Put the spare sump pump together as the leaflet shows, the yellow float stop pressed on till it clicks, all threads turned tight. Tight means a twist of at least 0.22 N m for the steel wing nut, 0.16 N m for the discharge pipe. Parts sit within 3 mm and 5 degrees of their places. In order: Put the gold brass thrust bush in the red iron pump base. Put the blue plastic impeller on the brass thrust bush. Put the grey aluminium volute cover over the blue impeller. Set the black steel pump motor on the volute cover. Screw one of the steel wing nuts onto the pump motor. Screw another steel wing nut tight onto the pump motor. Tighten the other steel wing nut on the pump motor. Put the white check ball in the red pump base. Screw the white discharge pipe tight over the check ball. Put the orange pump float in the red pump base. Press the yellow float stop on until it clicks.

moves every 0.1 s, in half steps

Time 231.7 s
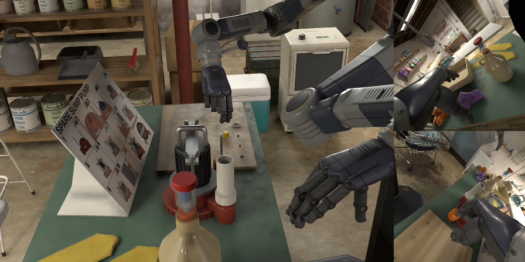C530 R513653538500600499519499402038t515519625i523572625m506573626r490540566l479539560e566608608 L545615385476596487595526516096t515512623i521394624m504394625r487393622l472396602e553609450

R511550588t501507499i500496499m500496499r500500498l500501498
R510550589t500501500i501500500m501500500r499500500l500501500
R511552588i500501500m500501500r500500501e537500511
R511554582m500502500r500500501l500500501
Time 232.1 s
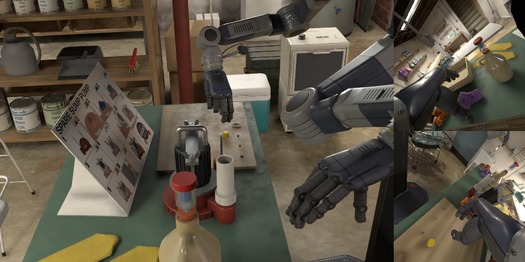C530 R515665557500600499519499402034t515522624i524571625m506572625r490540566l479540559e577609611 L545615385476596487595526516096t515512623i521394624m504394625r487393622l472396602e553609450

R511558573
R508554549
R504546522
R502530504
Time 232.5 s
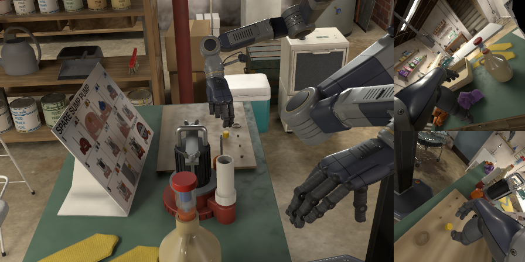C530 R516676569500600499519499402036t515521625i523572625m506573625r490540566l479539560e580611610 L545615385476596487595526516096t515512623i521394624m504394625r487393622l472396602e553609450

R501512497
hold
hold
hold
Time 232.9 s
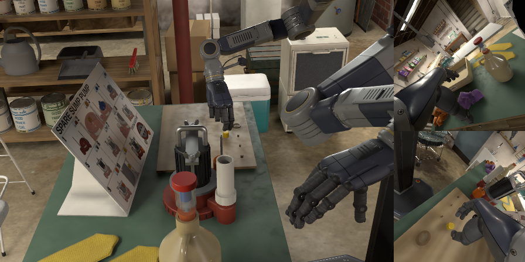C530 R516678568500600500519500402036t515521625i523572625m506573625r490540566l479539560e580612610 L545616385476596487595526516096t515512623i521394624m504394625r487393622l472396602e553609450

R504518500
R504534500501498502500
R504538498e494506492
R502534499e493504495
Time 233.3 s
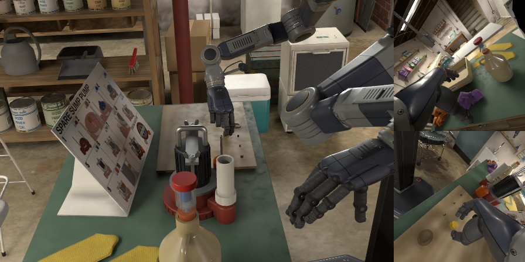C530 R517684568500600500520500402036t515521625i523572625m506573625r490540566l479539560e579613608 L545615385476596487595526516096t515512623i521394624m504394625r487393622l472396602e553609450

R502520499
hold
hold
Rt500505500i500496500m500496500
Rt500506500i500495500
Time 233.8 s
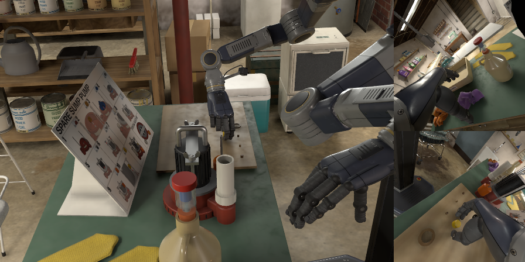C530 R517687568500600500520500402034t515522625i523571625m506572625r490540566l479539560e579613608 L545615385476596487595526516096t515512623i521394624m504394625r487393622l472396602e553609450

Rt500506500m500495500
Rt500505500i500495500m500496500
Rt500505500i500495500m500496500
Rt500504500i500495500m500496500
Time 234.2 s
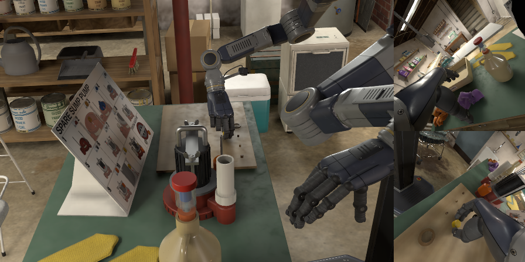C530 R516687568500600500520500402021t515529625i524565625m506566625r490540566l479539560e579613608 L545615385476596487595526516096t515512623i521394624m504394625r487393622l472396602e553609450

Rt500504500i500495500m500495500
Rt500505500i500495500m500495500
Rt500500499i500499500m500495500
Rt500500499m500495500
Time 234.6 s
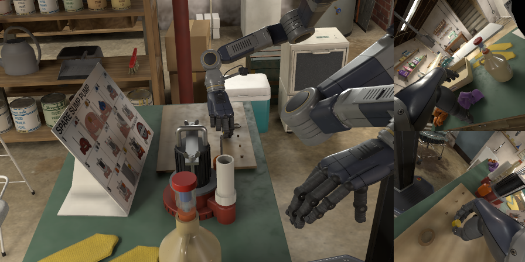C530 R517687568500600500520500402014t515532625i524561626m506561625r490540566l479539560e579613608 L545615385476596487595526516096t515512623i521394624m504394625r487393622l472396602e553609450

Rt500506498i500496499m500499499
Rt501516496i499493498m500497498r500500498l500500498
Ri499493498r500500497l501500497
Rt502515496i498492498m500494498r500500497
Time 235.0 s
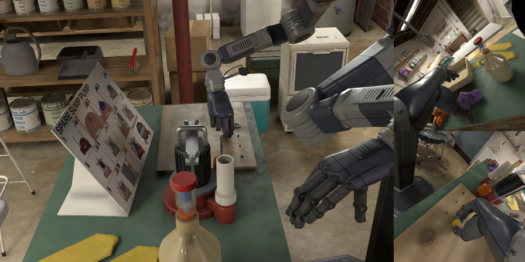C530 R516687568500600500520500402012t515534624i524561626m506561625r490540564l479539558e579613608 L545615385476596487595526516096t515512623i521394624m504394625r487393622l472396602e553609450

Rt502515496i498491497m500493497r500500497l501501497
Rr500500497
Rr500500497l500500498
R503496501t502515495r500500497l500500498
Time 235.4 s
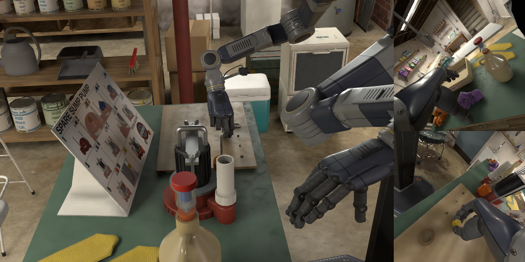C530 R516687568500600500520500402011t515534625i524561626m507560625r490540561l479540555e579613608 L545615385476596487595526516096t515512623i521394624m504394625r487393622l472396602e553609450

R503476501
R501452497r500501497l500501498
R500428487
R499412474e494476519
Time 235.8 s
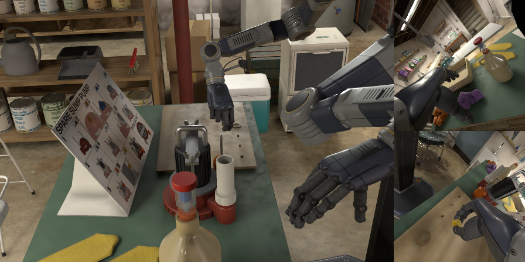C530 R516677567500600500520500402011t515534624i524561626m507560625r490541558l479541553e580611610 L545615385476596487595526516096t515512623i521394624m504394625r487393622l472396602e553609450

R496416446500496500500t503515495r499501499l500501498e475478512
R493430421499490498500t503517494i498490497m499493497e456486501
R491442409501488497500t503515495i498491497r500501499e442492490
R490448402500490500500r500501499e436492482
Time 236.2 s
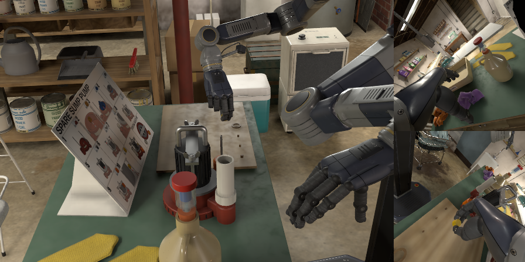C530 R515661552501600500526500403011t515534624i524561626m506560625r490542557l478542551e572608611 L545616385476596487595526516096t515512623i521394624m504394625r487393622l472396602e553609450

R490452401500490500500m500494497e433490477
R492452402500490500500i499490496r500501499e428488470
R492452402498490501500e425486465
R490454402498490501500e424484459
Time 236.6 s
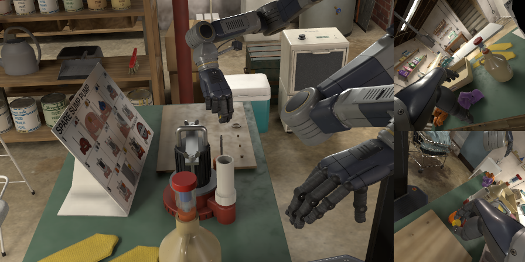C530 R512651531501600501533500406011t516534624i524561625m506560624r490543556l478542551e556605605 L545616385476596487595526516096t515512623i521394624m504394625r487393622l472396602e553609450

R490462402498490501500t501516495i498490497e425482452
R492476410498492501500t501517494m500494498
R496504446500494500500t502519493i497488496m500493497
R500528482t503521492i497487495m500491496
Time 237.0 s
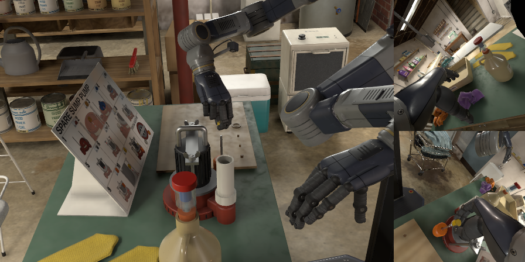C530 R510647513501600501539501408011t515535624i524561626m506560625r490543556l478542551e543602595 L545616384476596487595526516096t515512623i521394624m504394625r487393622l472396602e553609450

R502524499t503517494i497489496m500493497
R504508503t502514496i498490497m500494498
hold
hold
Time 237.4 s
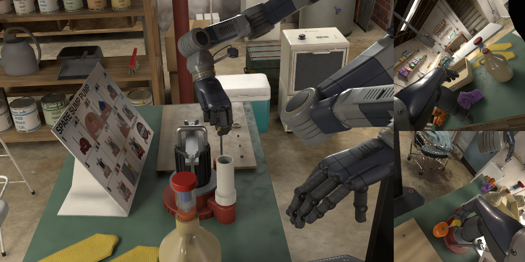C530 R510650513501600500539500408011t515534625i524561626m506560625r490543556l478542551e544604594 L545615385476596487595526516096t515512623i521394624m504394625r487393622l472396602e553609450

Rt503515495
hold
hold
R503504501
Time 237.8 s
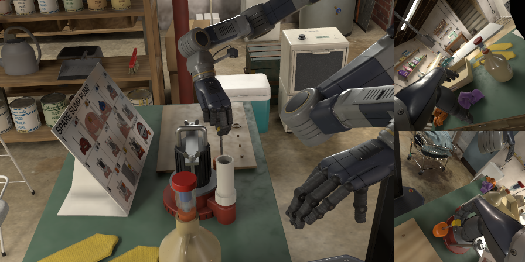C530 R510650512501600500539500408011t515534625i524561626m506560625r490543556l478542551e544604594 L545616385476596487595526516096t515512623i521394624m504394625r487393622l472396602e553609450

R501508502
R501510502
R501510502
R503510501
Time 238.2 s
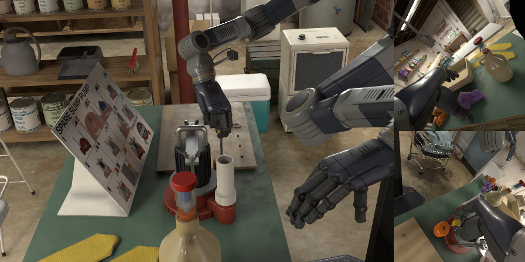C530 R510652513501600501539500408011t515534625i524561626m506560625r490543556l478542551e545605594 L545616385476596487595526516096t515512623i521394624m504394625r487393622l472396602e553609450

R503510501
R503510501
R503510501
R502510499
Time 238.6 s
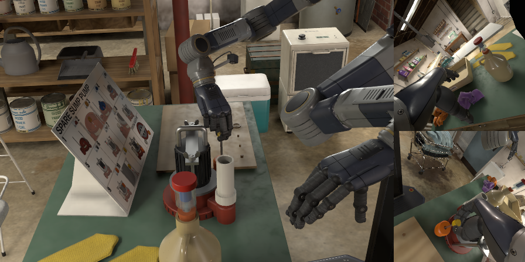C530 R510655513501600500539500408011t516534625i524561626m506560625r490543556l478542551e545606594 L545616385476596487595526516096t515512623i521394624m504394625r487393622l472396602e553609450

R502512499t502515495
R503514501t502518494i498489496m500494497
R501514502t502521493i497488496m499493497
R501514502t503522492
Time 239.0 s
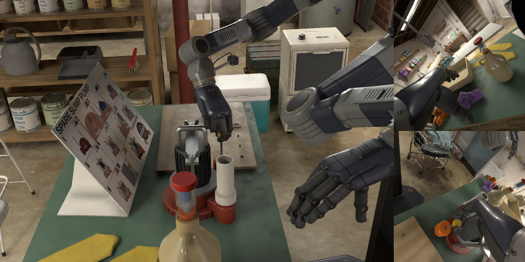C530 R510655513501600500539500408011t515533625i524560625m506559624r490543556l478542551e546606593 L545615385475596487595526516096t515512623i521394624m504394625r487393622l472396602e553609450

hold
hold
R500506500
R500500500t503521492i498487495
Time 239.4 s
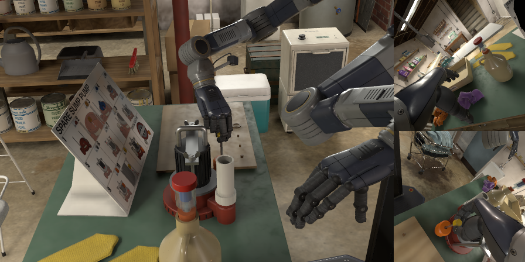C530 R510656513501600500539500408010t515534624i523560626m505558624r490543556l478542551e545606593 L545616385476596487595526516096t515512623i521394624m504394625r487393622l472396602e553609450

R502494499
R502490499
hold
hold
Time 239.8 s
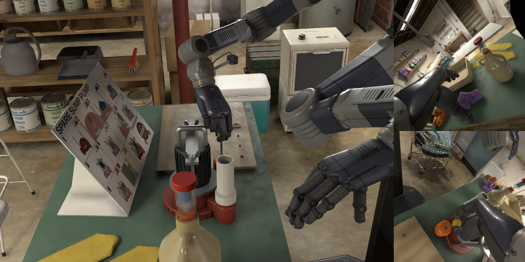C530 R510655513501600501539500408010t515534624i524561626m505559624r490543556l478542551e545606593 L545616385476596487595526516096t515512623i521394624m504394625r487393622l472396602e553609450

R502494499t502516495i498490497m500495498
Rt501505498i499496499m500498499
R502496499t500499500i500501500m500501500
Rt500498500i500502500m500502500
Rt500497500i500503500m500503500
